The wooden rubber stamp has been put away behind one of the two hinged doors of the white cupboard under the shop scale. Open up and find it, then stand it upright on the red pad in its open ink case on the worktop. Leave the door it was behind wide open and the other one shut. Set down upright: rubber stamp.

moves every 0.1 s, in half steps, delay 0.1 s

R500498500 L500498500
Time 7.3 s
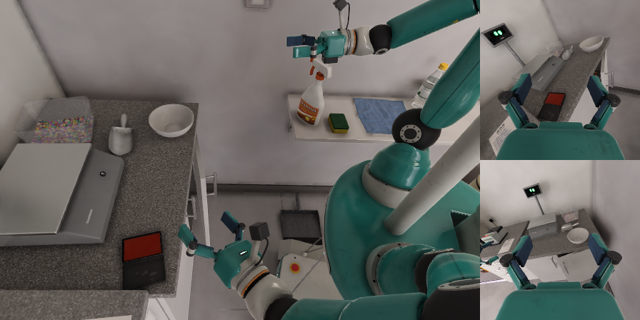C550 R536590425401512497500522597096e642540395 L487629318437507578572544554096e548558256

R500500500499498496500
R497504501501498492500
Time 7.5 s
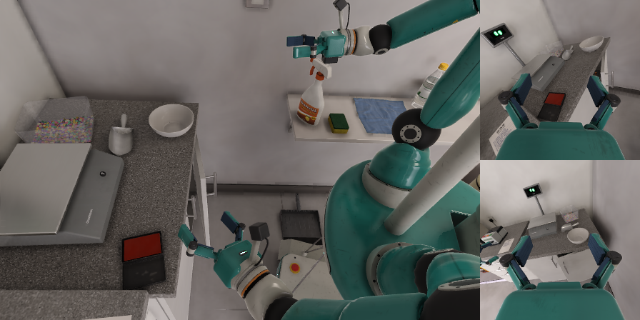C550 R536591425401512497500522597096e642540395 L487629318437507578572544554096e548558256

R494512500502496484500
R487520500501492473500
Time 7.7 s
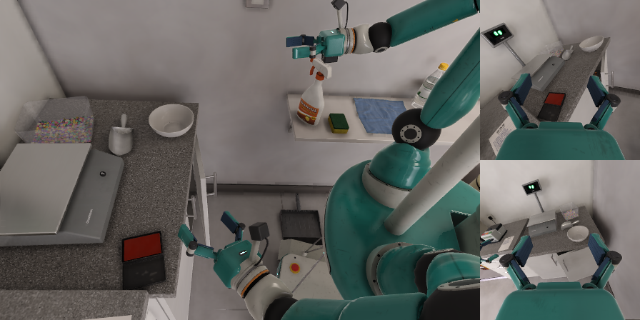C550 R536591425401516496500522598096e642540395 L487629318438507578572544554096e548558256

R485526501503490467500
R483532500504492465500
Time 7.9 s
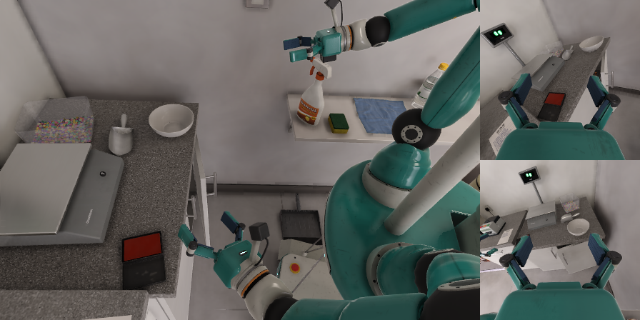C550 R534594425404527493499522598096e642540396 L487629318438507578572544554096e548558256

R480538495504494463500
R479544493504494463493
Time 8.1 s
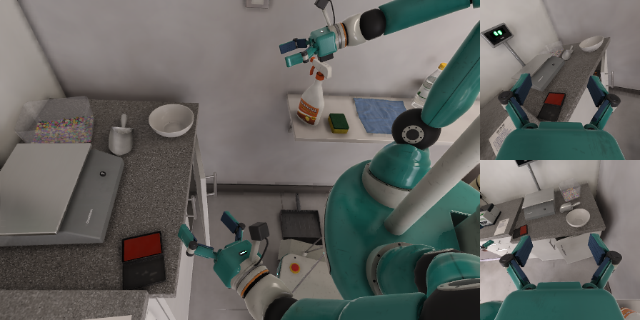C550 R532599425410543490499520598096e640541401 L487629318438507578572544554096e548558256

R478552490506496466500
R477562488508496467479
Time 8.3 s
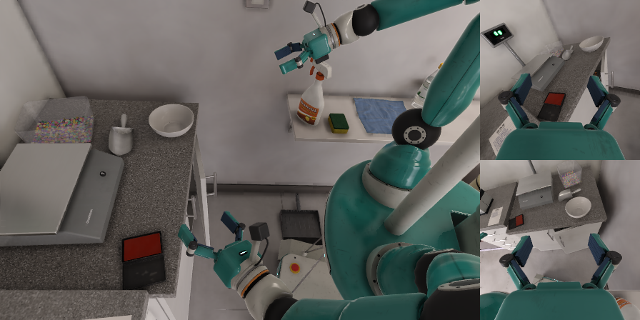C550 R530603424415551490499518598096e639541403 L487629318438507578572544554096e548558256

R474574484511498470500
R470588483512500472474
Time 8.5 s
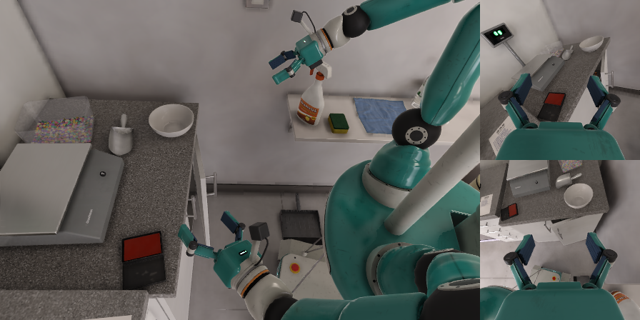C550 R527610423422561491500515599084e634541407 L487629318437508578572544554096e548558256

R467598478512500479500
R468600476514502484487
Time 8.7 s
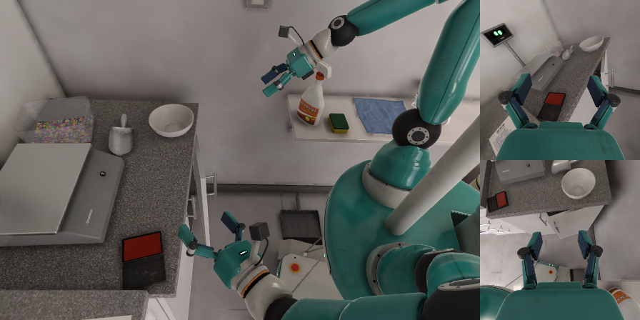C550 R523621421428569494501510599064e627541411 L487629318437508578572544554096e548558256

R473602475517504487500
R475600474516504491483
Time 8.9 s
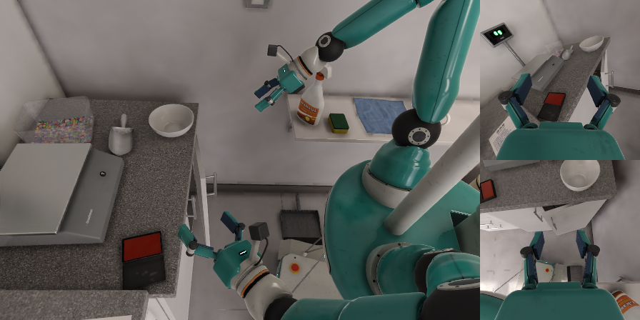C550 R519635418432574500503503600052e612543416 L487629318437508578572544554096e548558256

R477600475513504492500
R474600476510502495500
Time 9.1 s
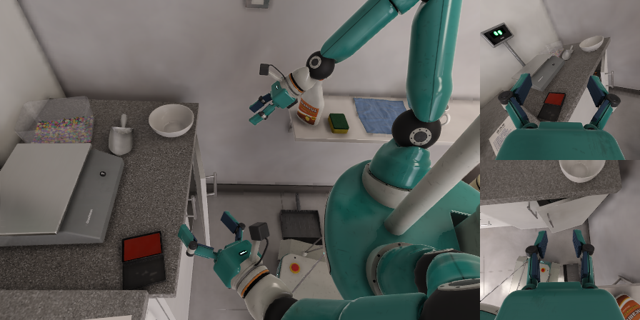C550 R517643415434575503504499600042e606545417 L487629318437508578572544554096e548558256

R476602479509502499500
R476602479506500502500
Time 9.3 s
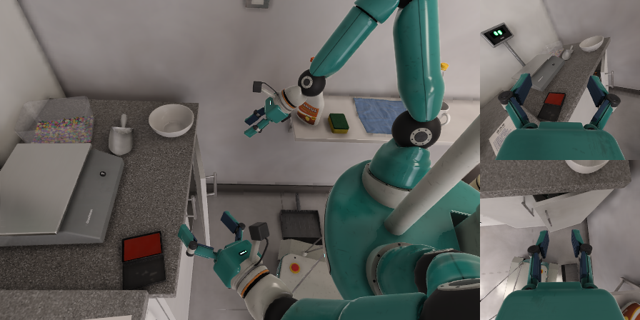C550 R514654413435576506504495600042e594549419 L487629318437508578572544554096e548558256

R478602479502498505500
R481602483499498508500
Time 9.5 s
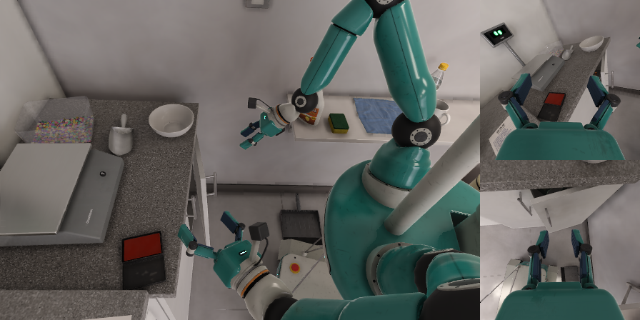C550 R511668410434575507504493600042e576560422 L487629318437508578572544554096e548558256

R483602483499498510500
R482602485496496511500
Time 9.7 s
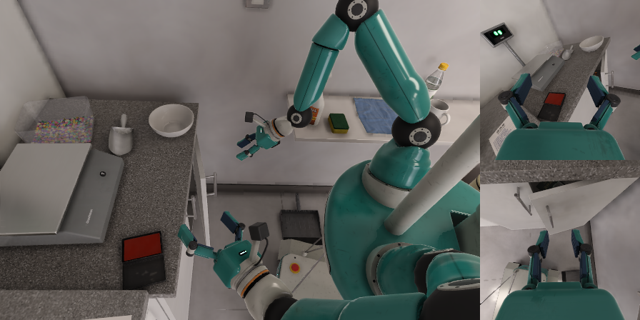C550 R509677409432573507503494600042e571564423 L487629318437508578572544554096e548558256

R481602487495494513500
R479602486495496515500
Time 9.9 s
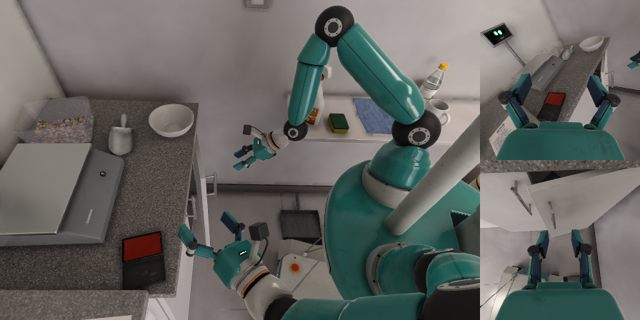C550 R506691407428569503501496600042e558582427 L487629318437508578572544554096e548558256

R472598488495496515500
R462592489495496513500
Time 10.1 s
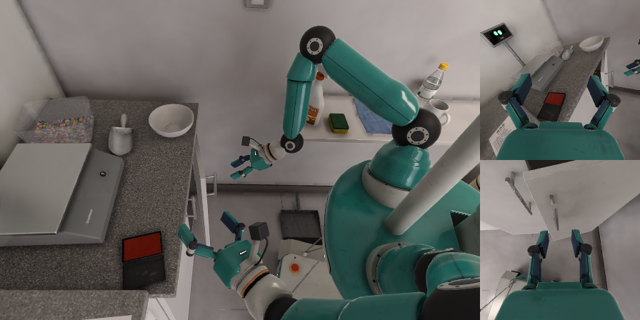C550 R504699405425566502500498600042e555589428 L487629318437508578572544554096e548558256

R453570494497496509500
R448542498500498506500
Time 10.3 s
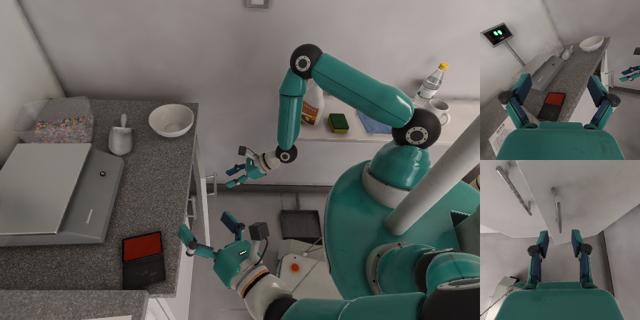C550 R500709404422563499499500600042e551602429 L487629318437508578572544554096e548558256

R449518501
R458510500500500500500
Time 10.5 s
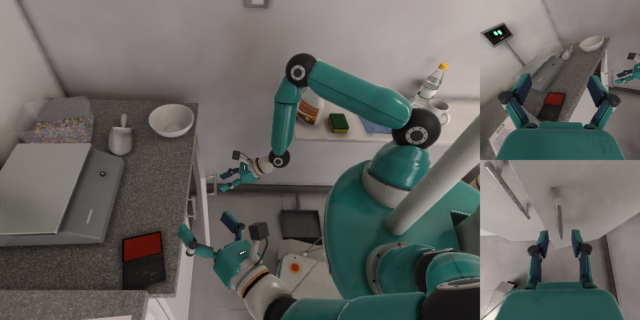C550 R494713404421561499498500600042e549608428 L487629318437508578572544554096e548558256

R468506501
R477504500
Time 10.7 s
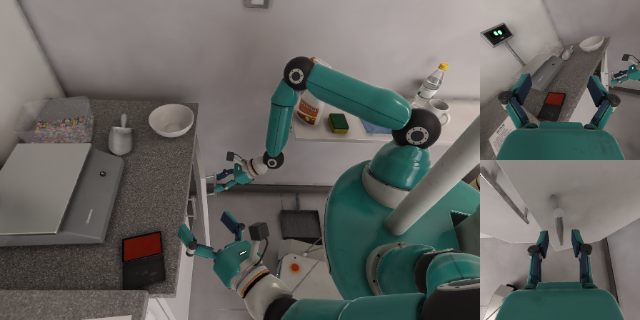C550 R490714404421562499498500600042e548610426 L487629318437508578572544554096e548558256

R485500499
hold
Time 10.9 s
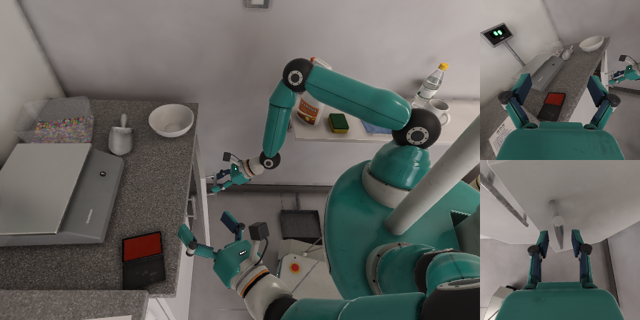C550 R487715404421562499498500600042e547611424 L487629318438508578572544554096e548558256

hold
hold
hold
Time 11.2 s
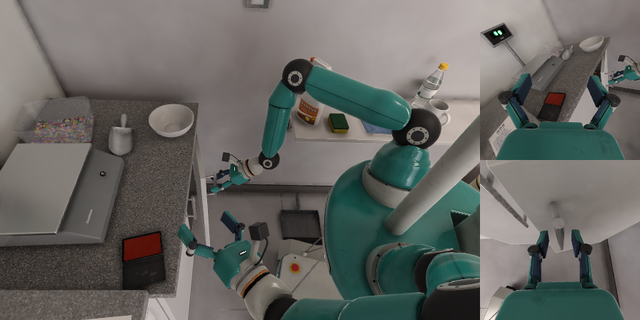C550 R487715404421562499498500600042e547611424 L487629318438508578572544554096e548558256

hold
R501496503
hold
R502496501
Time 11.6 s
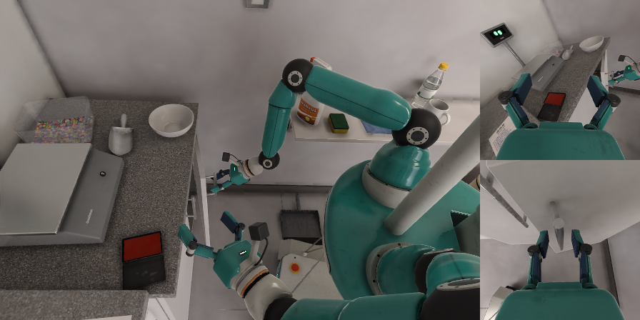C550 R487714404421562499498500600042e547611424 L487629318438508578572544554096e548558256

hold
hold
R500496500500500500460
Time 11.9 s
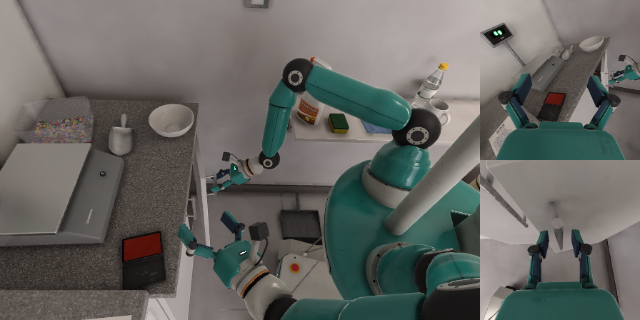C550 R487714404421562499498500600042e547611425 L487629318438508578572544554096e548558256

R500496500500500500460
R501498498500500500460
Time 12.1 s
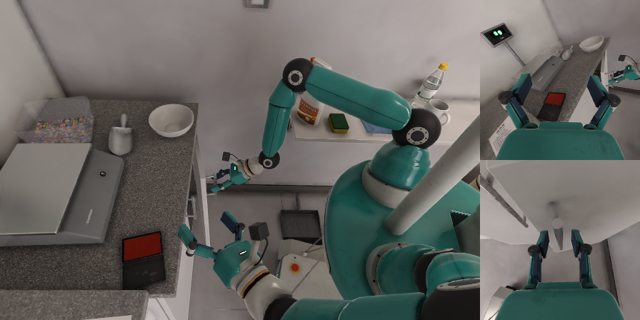C550 R487714404421562499498500600038e547610425 L487629318438508578572544554096e548558256

hold
hold
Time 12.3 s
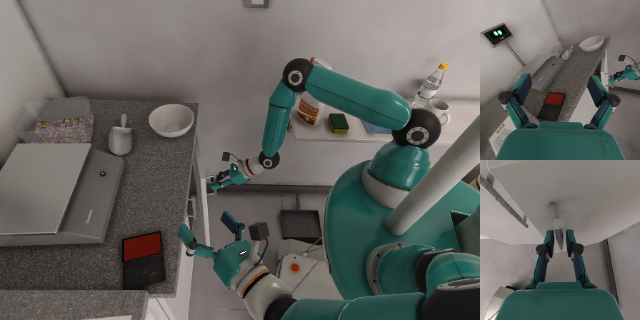C550 R487714404421562499498500600015e547610424 L487629318438508578572544554096e548558256

hold
R504496501
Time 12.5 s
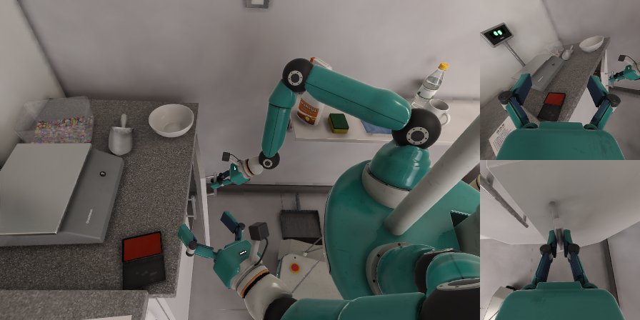C550 R487714404421562499498500600010e547610424 L487629318438508578572544554096e548558256

R513496505500502500500
R526496511500506500500
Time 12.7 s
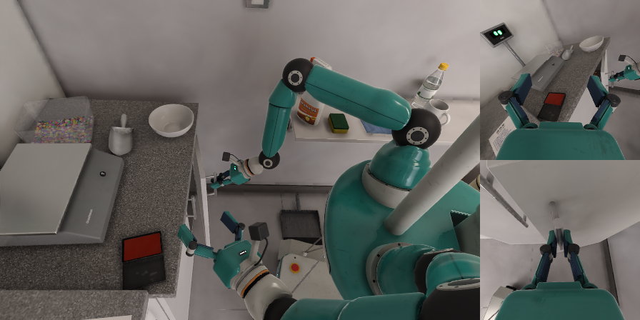C550 R488714404421562499498500600010e547610425 L487629318438508578572544554096e548558256

R540496518500510500500
R551496524500512500500
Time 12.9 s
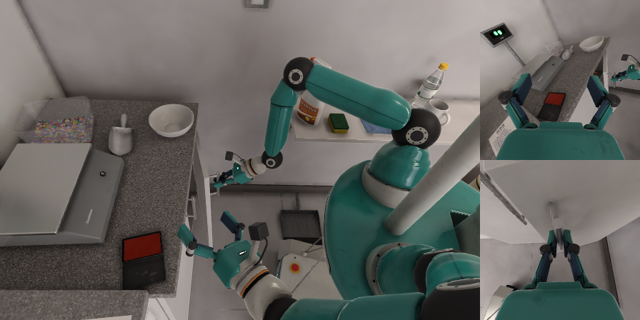C550 R491714405421562500500500600011e548610426 L487629318438508578572544554096e548558256

R561496532500514500500
R563496537502516501500
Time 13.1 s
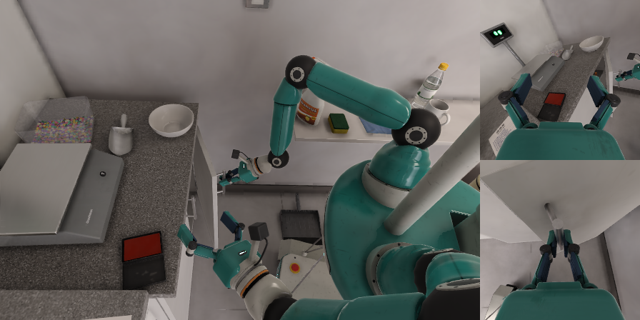C550 R497714408421562503504501600011e549610428 L487629318438508578572544554096e548558256

R559496538502516501500
R547496534500512500500
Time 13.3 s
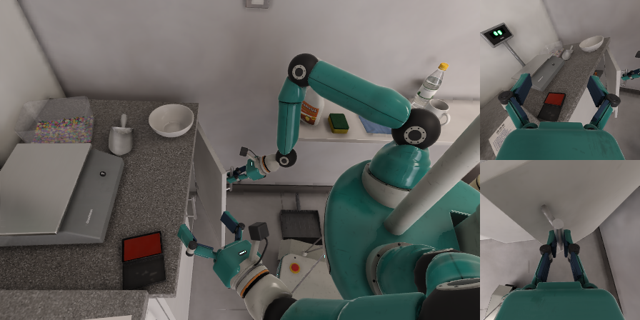C550 R503714412422561508510500600011e552611432 L487629318438508578572544554096e548558256

R533496527500510500500
R521496518500508500531
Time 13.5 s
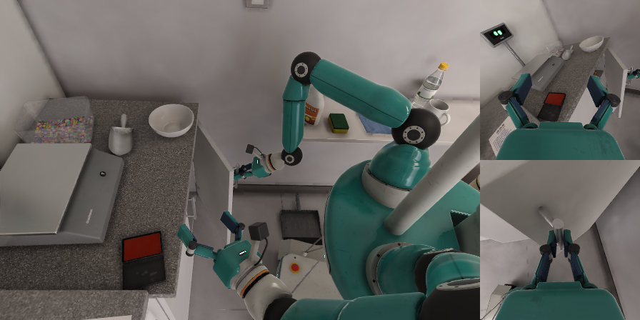C550 R508714415422562510513500599011e554611436 L487629318438508578572544554096e548558256

hold
R503496503
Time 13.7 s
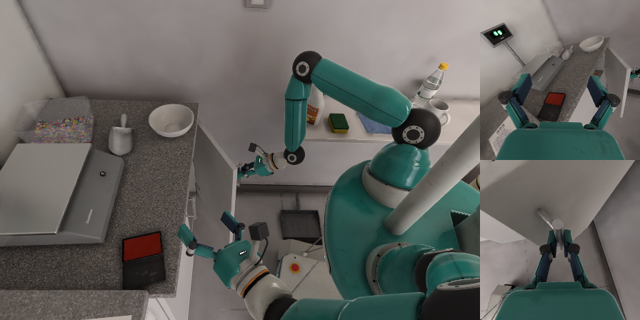C550 R510714417422562512515500599014e556612438 L487629318438508578572544554096e548558256

hold
hold
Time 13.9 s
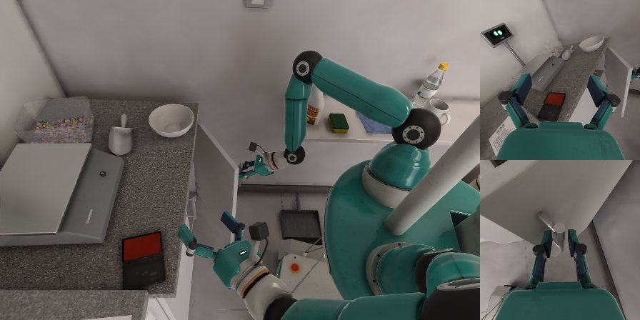C550 R510714417422562512516500599042e556612438 L487629318438508578572544554096e548558256

hold
R505498498
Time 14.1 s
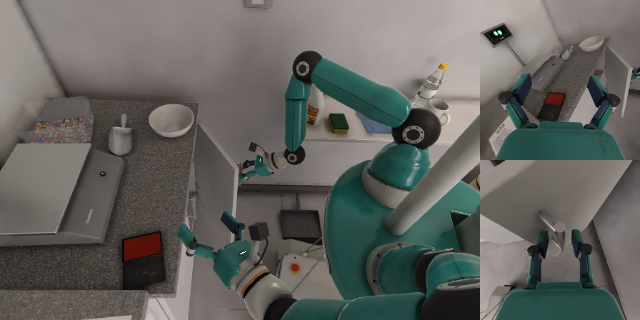C550 R510714417422562512516500599042e556612438 L487629318438508578572544554096e548558256

R518494496
R533490490500502500500
